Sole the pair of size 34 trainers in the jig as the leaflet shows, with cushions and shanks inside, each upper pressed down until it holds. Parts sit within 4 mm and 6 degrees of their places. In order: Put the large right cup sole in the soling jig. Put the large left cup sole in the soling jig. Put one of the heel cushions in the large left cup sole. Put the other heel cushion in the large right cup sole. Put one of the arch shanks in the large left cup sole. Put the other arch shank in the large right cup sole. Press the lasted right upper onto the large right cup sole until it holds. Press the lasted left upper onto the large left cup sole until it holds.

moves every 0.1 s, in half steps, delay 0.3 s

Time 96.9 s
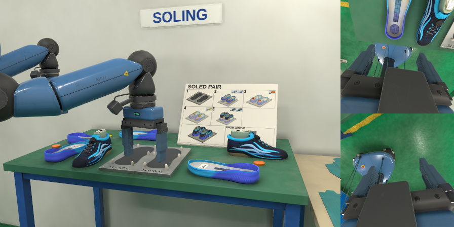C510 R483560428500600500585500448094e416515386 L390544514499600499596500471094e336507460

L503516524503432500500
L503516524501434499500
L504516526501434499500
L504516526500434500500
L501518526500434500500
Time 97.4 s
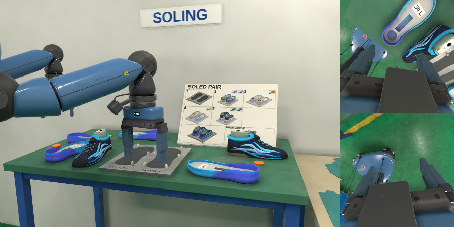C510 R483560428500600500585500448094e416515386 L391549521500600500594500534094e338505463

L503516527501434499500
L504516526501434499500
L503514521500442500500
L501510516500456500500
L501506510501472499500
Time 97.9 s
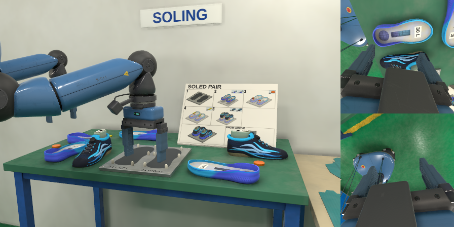C510 R483560428500600500585500448094e416515386 L392554528500600500556500583094e339503468

hold
L500498500500498500500
hold
hold
hold
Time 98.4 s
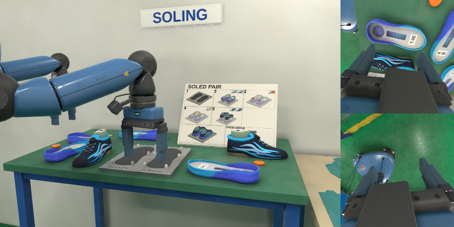C510 R483560428500600500585500448094e416515386 L393556532500600500529500596094e341501471

B503499500
B507497501
B510495501
B512494501
B515494501
B518492501
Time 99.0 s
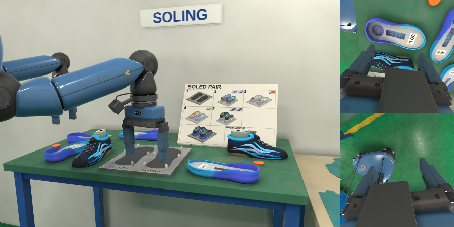C510 R483560429500600500586500448094e417515387 L393555532500600500529500596094e342501472

B521491502
L500500500 B524490502
B526489502
R501500501 B528488502
B530487503
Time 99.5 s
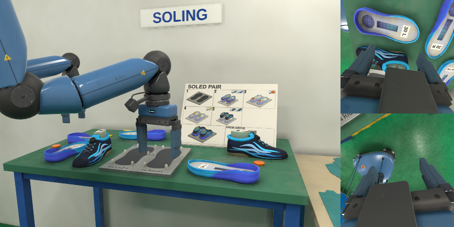C510 R492560436500600500586500449094e425515393 L402555539500600500529500596094e349501477

B531486503
B532485503
B534485502
B536485503
B536485503
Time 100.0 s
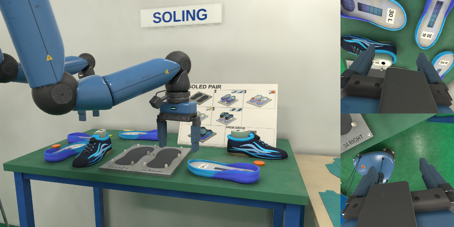C510 R506560448500600500586500450094e439515404 L415556550500600500528500596094e363501487

B536484503
B536484503
B537484503
B536484503
B536484503
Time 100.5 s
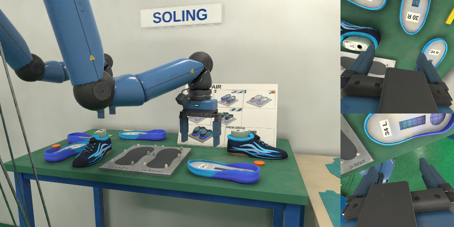C510 R523560462500600500587500450094e456515417 L431556563500600500527500596094e379501499

B535485503
B534486503
B532486503
B530486502
B528487502
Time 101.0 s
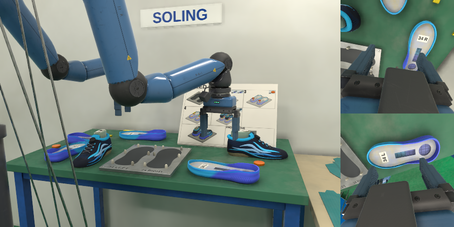C510 R540560477500600500587500451094e473515431 L446556577500600500526500597094e395501512

B527489502
B525490502
B522490502
B519491502
B517493501
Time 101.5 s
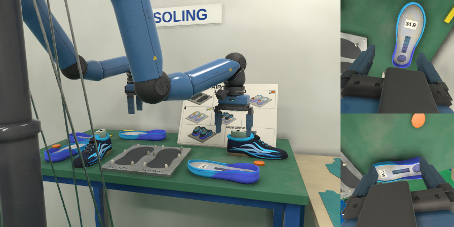C510 R553560489500600500588500452094e488515442 L459555588500600500525500597094e409501523

B514494501
B511495501
B508497501
B505498500
hold
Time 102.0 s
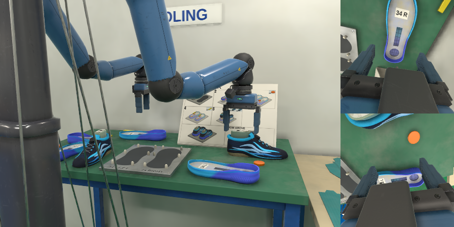C510 R561560496500600500588500453094e496515450 L466556594500600500524500597094e417501530

hold
hold
R499504498 L499504498
R500518500e500518500 L500518500e500518500
R500534500e500536500 L501534502e500536500
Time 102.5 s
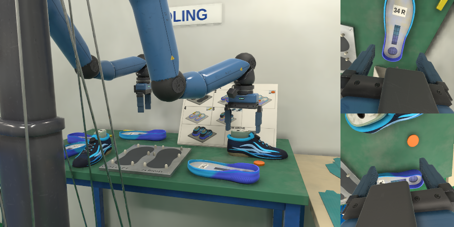C510 R563560497500600500588500453094e498515451 L467556596500600500524500597094e419501532

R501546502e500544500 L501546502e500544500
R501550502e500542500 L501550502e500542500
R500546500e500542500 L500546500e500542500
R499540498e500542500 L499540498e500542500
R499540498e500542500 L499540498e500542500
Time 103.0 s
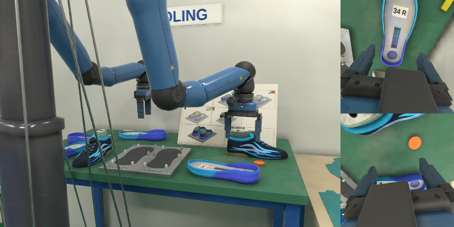C510 R563569497500600500588500453094e498521451 L467564596500600500524500597094e419507532

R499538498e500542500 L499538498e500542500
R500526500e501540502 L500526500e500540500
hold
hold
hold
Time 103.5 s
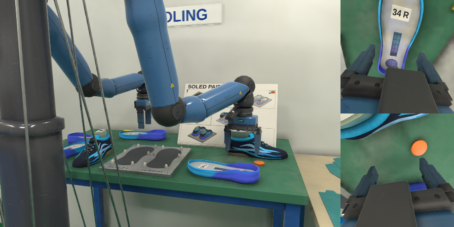C510 R563579497500600500588500453094e498532451 L467575595500600500524500597094e419519532

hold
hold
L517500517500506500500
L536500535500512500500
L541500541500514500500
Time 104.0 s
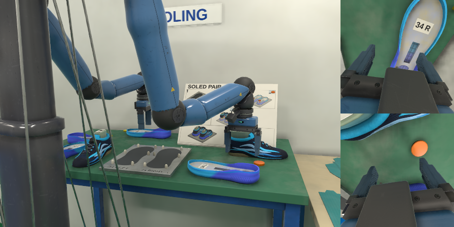C510 R563580497500600500588500453094e498535451 L467576595500600500524500597094e419521532

L536502535500514500500
L522500521
hold
hold
hold
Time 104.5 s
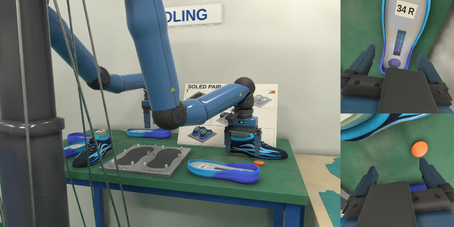C510 R563581497500600500588500453094e498535451 L476576604500600500534500594094e426513540

L499534498
L499566498500502500500
L499564498
L500542500
L499520498
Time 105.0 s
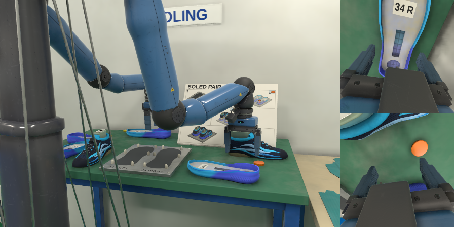C510 R563580497500600500588500453094e498535451 L476581604500600500534500594094e427511541

hold
hold
hold
L500500500500500500474
hold
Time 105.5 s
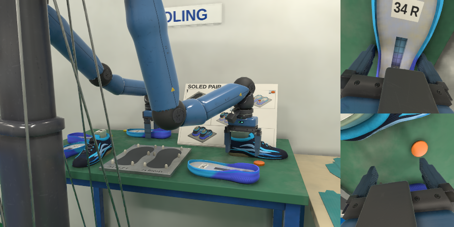C510 R563580497500600500588500453094e498535451 L476589604500600500535500594094e428509543

hold
hold
hold
hold
hold
hold
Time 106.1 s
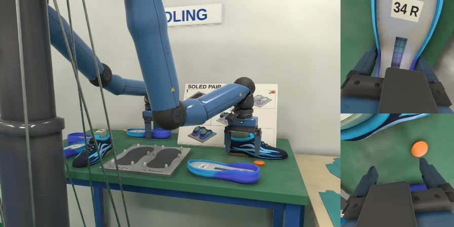C510 R563580497500600500588500453094e498535451 L476589604500600500535500594081e428509543

L500500500
hold
hold
R494492489500484500500 L501478492500504500490
R487484477500464500500 L505460478500510500490
R478484466500448500500 L509460444500524500490
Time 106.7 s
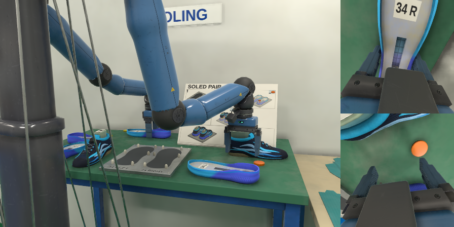C510 R563580497500600500588500453094e498535451 L476589604500600500535500594069e428509543

R473490457500438500500 L512470413500536500500
R472494453500434500500 L515478398500542500500
R471494454500434500500 L515482395498546501490
R473496457500432500500 L517484397498546501490
R475496459498432501500 L518486395498546501490
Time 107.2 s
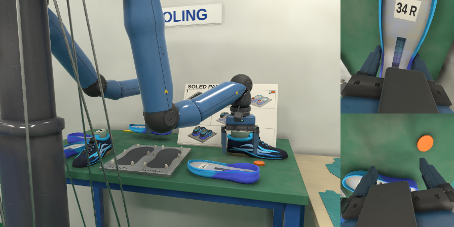C510 R558578489500600500600500494094e493536447 L478581590500600501554499584065e424519532

R473496457498432501500 L518488395498546501490
R472496456500432500500 L517492394500546500490
R472496456500434500500 L517494394499546498490
R473496457499436498500 L517498394497548500490
R480500465499446498500 L517500394498546501490
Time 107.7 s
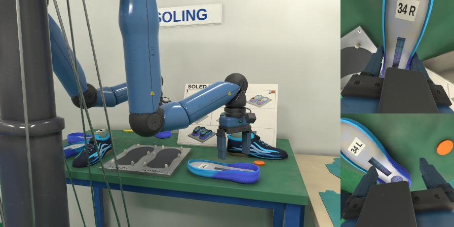C510 R551576477500600500583500555094e484537441 L483577561500600501584500554058e419528515

R486502476500460500500 L517500394500546500490
R493502488500480500500 L518500395500546500500
R497500497500494500500 L518500398498546501500
L516500402498544501500
L516500408499540498500
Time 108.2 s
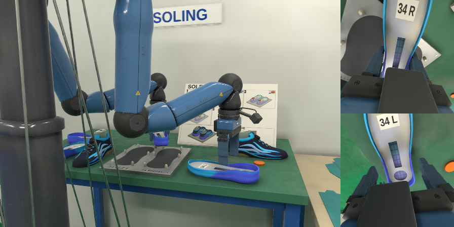C510 R545576468500600500548500588094e474536436 L488576532501600501599499512055e415532503

L512508423499532498500
L509516444498524501500
L505520468498514501500
L503518485499506498500
L501512494
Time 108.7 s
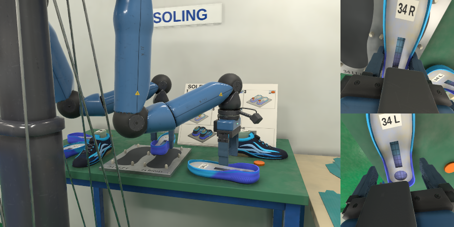C510 R545576468500600500547500588094e474536436 L492578508500600500597500475055e414533496

L499502498500502500500
L500498500
hold
hold
hold
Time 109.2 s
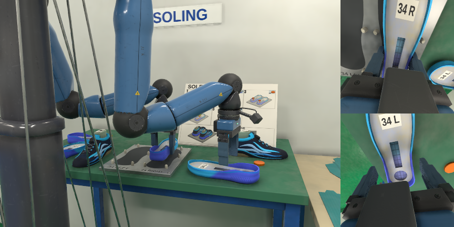C510 R545576468500600500547500588094e474536436 L492581505500600500595500470055e414533495

R498534501 L500512503502500499500
R498564501 L500522503
R497562500 L498522501
R498542501 L500518500
R500522500
R500506500 L500502500
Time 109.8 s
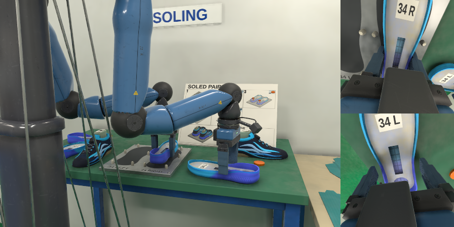C510 R545585468500600500547500588094e472536436 L492584505500600500595500470055e413533495

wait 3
R500500500500500500474 L500500500500500500530
hold
hold
R500498500
hold
hold
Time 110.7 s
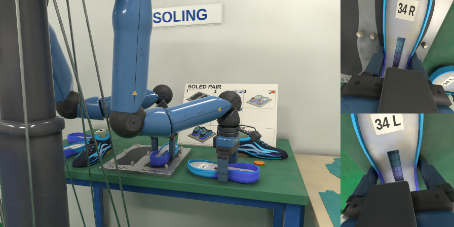C510 R545589468500600500547500588094e472536435 L492586505500600500595500470055e413533495

hold
hold
hold
hold
R494474502500504500490 L500472500
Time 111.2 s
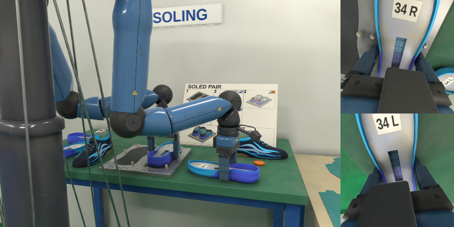C510 R545589468500600500547500588070e472536435 L493586505500600500595500470085e413533495

R483448508500508500490 L496446501
R461434521500518500490 L479434509
R440432533498528501490 L458434518
R424440543498536501490 L433448531500500497500
R417454547501540502490 L415466541501500494500
R409474550501544502490 L407474544504500492500
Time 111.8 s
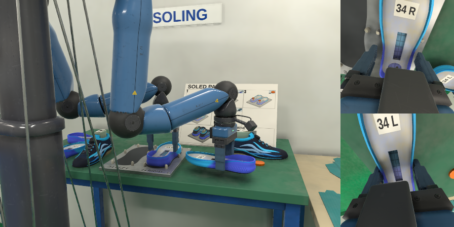C510 R540580470500600500553500585065e470536434 L491577506501600500595499470085e413534495

R406490553501546502490 L407476547505500491500
R406498553501546502490 L407476547505500491500
R406500553501546502490 L407476547505500493500
R407500554501544502490 L406476545507500497500
R406500555501544502490 L406480545509500498500
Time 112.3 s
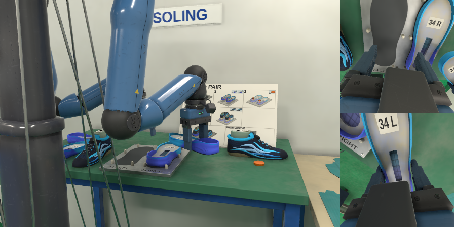C510 R517570483501600500581500558057e470534424 L469566516508600502595493470085e394537493

R406500555503546503500 L404486547506498501500
R406500555504546502500 L401494549504498505500
R406500555504546502500 L400500548503500507500
R406500555504546505500 L398504546503500507500
R412510550500542503500 L400506548502498509500
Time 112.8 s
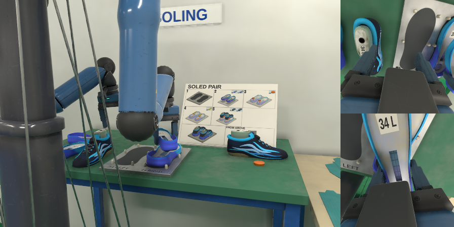C510 R494570496501600500597499524055e480535422 L446560528512599507595490469085e377536483

R423524542497538503500 L401510546502498509500
R445538531497528503500 L401518544498500510500
R465546520498516501500 L403530542495500509500
R483540511501508502500 L406538543492500509500
R493528503501504502500 L408544539489500509500
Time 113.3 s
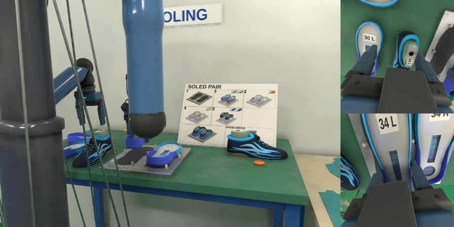C510 R468572511501600500598499479055e484537436 L416561542507599509595496470085e378534472

R498514501 L409546540491498505500
L410546542495498504500
R500500500 L409546543
L412544540
L428534532
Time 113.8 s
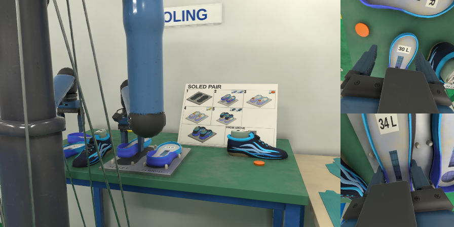C510 R463581514500600500596500471055e484537438 L391571553502600501596499471085e388536476

L449524523
L473514511
L491504505
hold
L500500500500500500500
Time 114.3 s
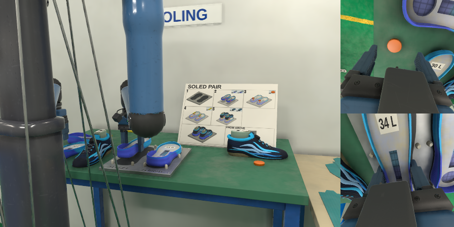C510 R463581514500600500596500471055e484537438 L370581562501600500596499471085e389537486

R500500500 L500504500500500500467
R498510501 L502520499
R498520501502498499500 L504536499
R500522500 L504534499
R502518499 L502524499
